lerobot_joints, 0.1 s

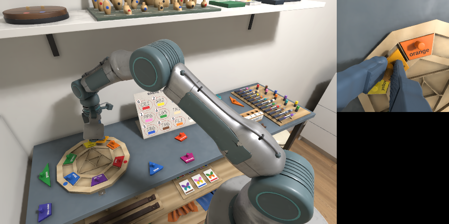R joints -8 52 69 1 61 -58, 701 103 872, -5 0 -100, -91 40 4, 11. Torso joints 145. Base. Camera 68 364 1467, 53 -61 -59, -75 -66 1
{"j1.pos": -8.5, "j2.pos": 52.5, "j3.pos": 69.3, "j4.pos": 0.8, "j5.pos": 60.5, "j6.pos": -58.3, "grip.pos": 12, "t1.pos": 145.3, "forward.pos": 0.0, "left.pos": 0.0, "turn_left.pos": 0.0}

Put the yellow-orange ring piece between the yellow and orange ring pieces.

{"j1.pos": -8.4, "j2.pos": 52.9, "j3.pos": 70.0, "j4.pos": 1.0, "j5.pos": 58.9, "j6.pos": -58.6, "grip.pos": 9, "t1.pos": 145.4, "forward.pos": 0.0, "left.pos": 0.1, "turn_left.pos": 0.0}
